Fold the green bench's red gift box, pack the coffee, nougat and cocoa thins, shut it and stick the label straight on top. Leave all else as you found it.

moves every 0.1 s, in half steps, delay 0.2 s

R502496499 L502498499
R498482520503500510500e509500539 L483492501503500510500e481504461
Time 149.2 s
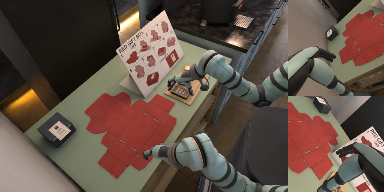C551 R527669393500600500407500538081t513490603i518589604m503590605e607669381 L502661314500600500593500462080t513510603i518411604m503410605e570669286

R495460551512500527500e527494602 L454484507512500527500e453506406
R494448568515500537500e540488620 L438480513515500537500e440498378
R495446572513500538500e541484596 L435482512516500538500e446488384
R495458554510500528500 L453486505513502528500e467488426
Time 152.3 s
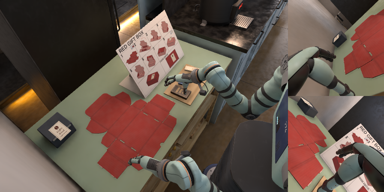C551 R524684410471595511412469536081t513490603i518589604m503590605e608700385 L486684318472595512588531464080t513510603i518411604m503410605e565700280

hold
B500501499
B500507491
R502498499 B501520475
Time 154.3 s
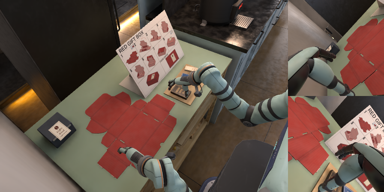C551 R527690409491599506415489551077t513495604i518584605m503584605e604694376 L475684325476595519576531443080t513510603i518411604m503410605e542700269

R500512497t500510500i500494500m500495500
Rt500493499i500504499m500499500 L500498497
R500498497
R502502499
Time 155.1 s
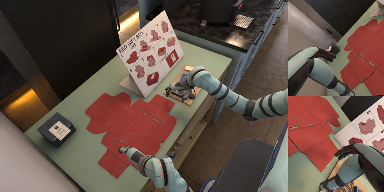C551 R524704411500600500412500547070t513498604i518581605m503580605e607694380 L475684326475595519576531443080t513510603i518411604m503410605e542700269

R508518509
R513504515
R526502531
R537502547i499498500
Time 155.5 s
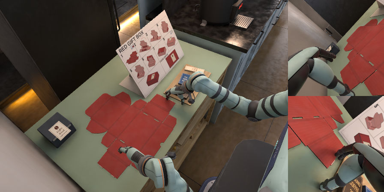C551 R525711412499600500412499547070t513498605i518581605m503581605e610694380 L475684326475595519576531443080t513510603i518411604m503410605e542700269

R540500555i499497500
R542500556
R540500555
R541498552t498500500
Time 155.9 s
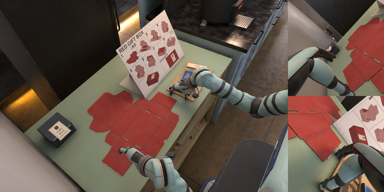C551 R530712420499600500412499547071t514498605i518582605m504581605e616693384 L475684325476595519576531443080t513510603i518411604m503410605e542700269

R541498552i500501500
R538498552m499499500
R530498540
R520494525
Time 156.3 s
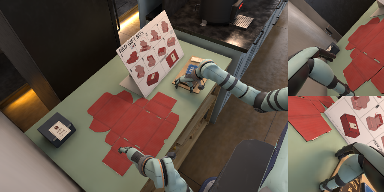C551 R540712433499600500412499547070t513498605i517580605m504581605e621691389 L475684326475595519576531443080t513510603i518411604m503410605e542700269

R504476502m499499501
R490448485
R489416483t501500500
R497402490m500501500
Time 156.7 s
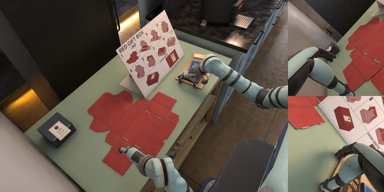C551 R544710439499600500412500547070t512498605i517581605m503580605e624689392 L475684326475595518576531442080t513510603i518411604m503410605e542700269

R499432496
R502474499
R502494499
hold
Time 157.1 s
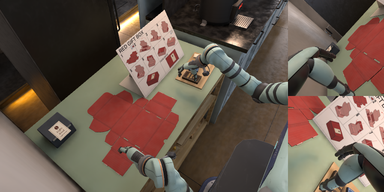C551 R542694437499600501412499547070t513498605i517581605m503580606e620685398 L475684326475595519576531443080t513510603i518411604m503410605e542700269

hold
hold
R500496497
R499496496e493504495
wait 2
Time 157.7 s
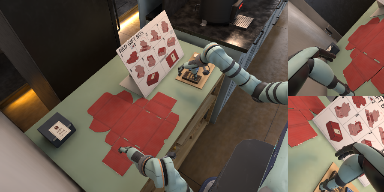C551 R542693437500600500412500547070t513498605i517581605m503581606e620685398 L475684326475595518576531443080t513510603i518411604m503410605e542700269

hold
R502494499e487506490
Re466518471
Re453522459
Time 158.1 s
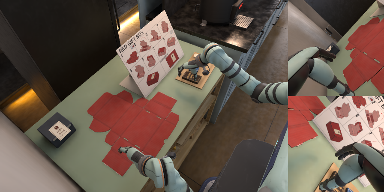C551 R542693437499600500412500547070t513498605i517581605m503581606e620685397 L475684326475595518576531443080t513510603i518411604m503410605e542700269

Re447520455
R500498497e459512466
Re482504484
hold
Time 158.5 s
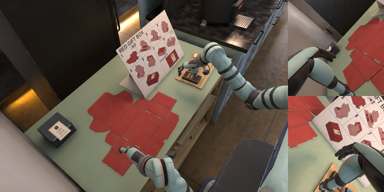C551 R542693437499600500412499547070t513498605i517581605m503581606e611690389 L475684326475595518576531443080t513510603i518411604m503410605e542700269

hold
hold
R495494491t500499500 L494496502499500498500m500501500
R463480455502502499500t500494499i500506500m500506499 L464494519491500492500t500499500i500501500e436486520
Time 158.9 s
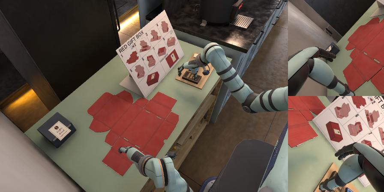C551 R542693437499600500412500547070t513498605i517581605m503581606e608690387 L475684326475595519576531443080t513510603i518411604m503410605e542700269

R428466419503506495500t500492499i500505500m500508500 L431492539483500486500e383468524
R404466409504508492500i500504500e434482492 L415502545479498484500e370452519
R393476415501508492500i500502499e442468514 L415516545478498482500e378442510
R387500430501510492500e437460518 L424532540476498481500e400442510
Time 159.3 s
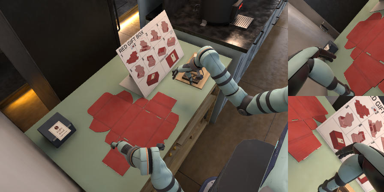C551 R531689425502600501413501550081t513492604i517586605m503587605e601690384 L465683332483598509578519440080t513509603i518412604m503411605e529696273

R385526449502510490500e436454517 L433548535478498482500e430448522
R402560472504510492500e449462511 L449566529481498487500e458464519
R427584490502510493500e463474502 L467572520487498490500
R462558498 L485546507493500495500
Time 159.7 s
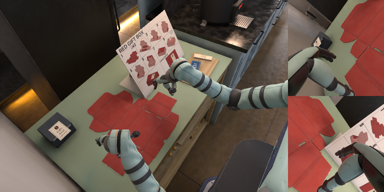C551 R506692412511599503418507556081t513490603i517585606m503589606e587682387 L449693340497600491580497440080t513509603i518412604m503411605e508684277

R490518500501500502500 L498514501
R503498500501500502500 L504498499501500502500
hold
R503498500
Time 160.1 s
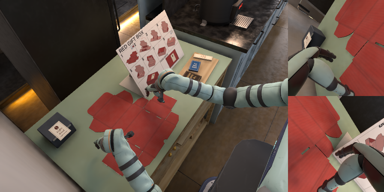C551 R499702412514599504420509559081t513490603i517584606m503589606e582678387 L446702342501599486580491441080t513509603i518412604m503411605e505682278

hold
hold
R503498500
hold
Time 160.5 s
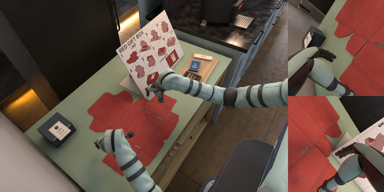C551 R499702412514599504420509559081t513490603i517584606m503589606e582678387 L446702342501599486580491441080t513509603i518412604m503411605e505682278

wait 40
R515520511500498500500 L522518508500498500500
R527542520500494500500 L540540514500494500500
R524540514 L536540512
R517528504 L525528508
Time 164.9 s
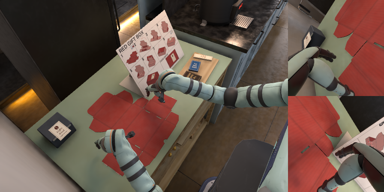C551 R500704413514599504420509559081t513490603i517584606m503589606e584679388 L448704342501599486580491441080t513509603i518412604m503411605e506683278

R510514497 L518514503e503504495
R512504490 L519502498e497502490
R529502479i501504499m501498500 L528500484e502508477
R546502467i501505498 L542500473e516520469
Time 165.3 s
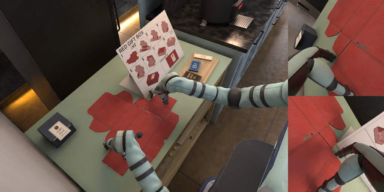C551 R504711415513599504418508557081t513490603i517585606m503590605e589682389 L454711344501599486582492443080t513509603i518412604m503411605e510686277

R562502456499502498500m501495501 L556500461500502497500
R572500449499504498500 L564498455500504497500
R576500447497504497500i500503499m501495501e554536465 L567498452499504498500m500503501
R574502449i500503499 L565500454
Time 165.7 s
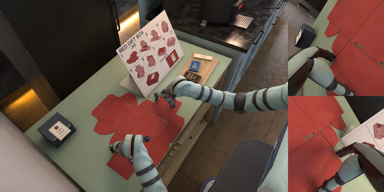C551 R510711410512599505418507557081t513490603i518588605m503591604e597688385 L460711340500599487582492443080t513509603i518411604m503409605e514690270

R567502455497502497500m500496501 L558500460499502498500e532518463
R553502464497504497500i500499500 L547500469e520510468
R530502480 L526500481497502497500
R512502493 L509500492
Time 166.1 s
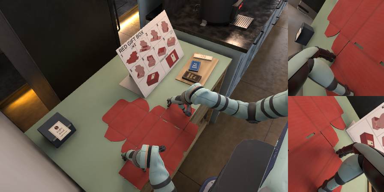C551 R526711398512599504420507559081t513490603i518590604m504589605e609696377 L475711331500599487580493441080t513509603i518411604m503411605e524696261

Lm501502500
Rm500495501
Li500501500
Rm500494501
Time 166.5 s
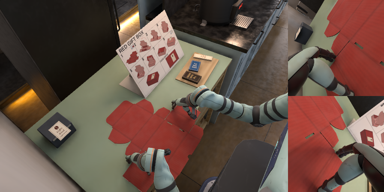C551 R532711395512599504420507560081t513490603i518589604m504590605e612697374 L479711327500599487579492440080t513509603i518411604m503410605e526697259

Lm501503501
Li500503501
Li500504501
Li500505501m500504501
Rm500493501
Li500503501
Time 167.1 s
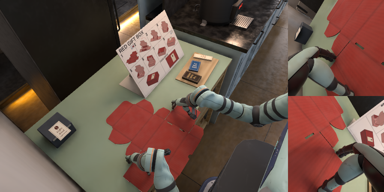C551 R532711395512599504420508560081t513490603i518589604m503590605e612697374 L479711327500599487580492440080t513509603i518414605m504410605e526697259

Rm500493502 Li500503501
Li500504501m501504501
Li500505501m501504501
Li500506501
Li500506501
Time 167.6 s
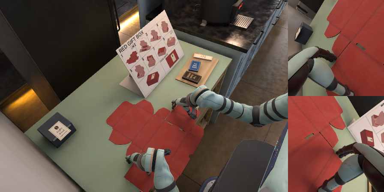C551 R532711395512599504420508560081t513490603i518589604m503589605e612697374 L479711327500599487580492440080t513509603i518417605m503411605e526697259

Li500506501
Li500506501
hold
Li500506501
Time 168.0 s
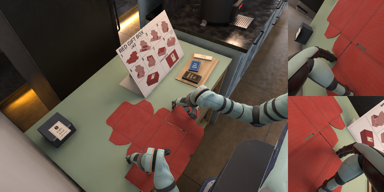C551 R532711395512599504420507560081t513490603i518589604m503589605e612697374 L479711327500599487580492440080t513509603i517420606m504413606e526697259

Li500506501m500501500
Li500506501
Rm501494501 Li500506501m499500500
Lm499499500
Lm500498499
hold
hold
R502502499 Lm500499500
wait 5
R498488488500500500500t500502501i500494502m500494501e494496508 L497480500503500497500t500493501m500503500
R494476477498500501500t500508501i500487501m500491500e489494512 L493462501508498494500t500487501i501506500m500509500e485494513
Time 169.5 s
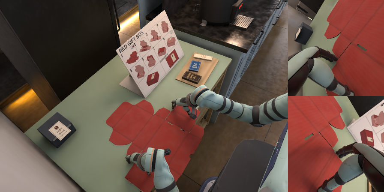C551 R532711395512599504421508560081t513490603i518589604m504588605e612697374 L479711327500599487580492440080t513509603i517421606m504411605e526697259

R488472463497498503500t500512501i500485501m500502499e481494505 L490460503514496491500t500485501i500493499m500513500e484492508
R482476450498498504500t500511501i500489500e478492505 L490470503519496489500t500487500m500513500
R477480438498500507500t500509501i500490500m500506500e475490510 L487476503522496489500t500489500i500492499m500512500
R474486431t500505499i500496500e471488511 L484480503522496489500t500494500m500511500e484494490
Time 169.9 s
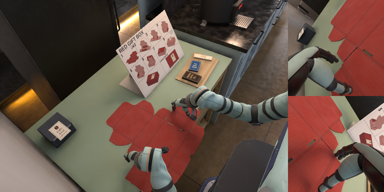C551 R530707390511599503420507560071t513495604i518577606m504582606e610696375 L478705328504600493580492441064t513499604i518425607m504419605e524696260

R472492425498500504500t500503498i500496500e464488504 L484480506521494488500t500495500i500498499m500505500e483494488
R469496422497498505500t500505499i500497500e464486504 L484482506521494488500t500501500
R470500423497498505500t500501500i500499500e462484508 L484484506522496489500t500493500i500505501m500501500
R474504428498500504500t500506500i500494499m500496500e459482510 L484484506522496489500t500499500i500502500m500502500
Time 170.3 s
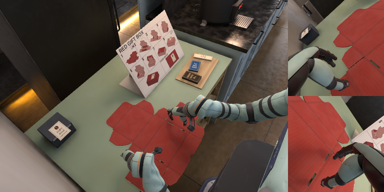C551 R524705375507600503420504560061t513505605i518569606m504588605e603694377 L475701330513599510582495442051t513489604i518417606m504432605e521695259

R476508437497500505500t500501500i500498500m500498500e465484508 L482486507522496489500i500507500
R481510448497498505500t500503500i500499500m500493500e476490496 L481488508522494489500i500510499
R488512461497498505500t500503500m500490500e486496493 L481490508522494489500i500511500
R493512472498500507500m500489500 L482490507522496489500i500506500
